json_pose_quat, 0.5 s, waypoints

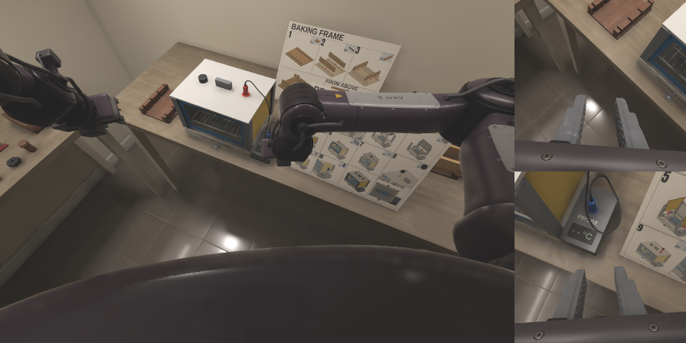R 474 -104 179, 53 -3 -85, -5 -100 0, 30. L 516 313 303, 56 11 -82, 20 -98 0, 30. Base. Head -6 60. Camera 122 -5 688, 49 -5 -87, -10 -100 0
{"right": {"position": [0.474, -0.104, 0.179], "rotation": [0.009, 0.962, -0.023, 0.273], "gripper": 0.030}, "left": {"position": [0.516, 0.313, 0.303], "rotation": [0.030, -0.949, -0.095, -0.299], "gripper": 0.030}, "base": [0.000, 0.000, 0.000], "head": [-0.100, 1.050]}

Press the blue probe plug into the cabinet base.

{"done": true}
